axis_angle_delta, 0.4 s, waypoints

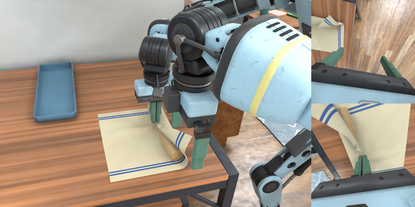R 533 -121 62, 0 1 -100, 100 2 0, 2. L 545 155 211, 0 0 -100, 0 100 0, 110. Base. Camera 712 556 572, -21 -81 -55, -97 24 3

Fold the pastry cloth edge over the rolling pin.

right position: 1.6 0.1 -1.8; rotation: -0.11 -0.99 0.00 0.5; gripper: 2.0
left position: 0.0 0.0 0.0
base: 0.0 0.0 0.0
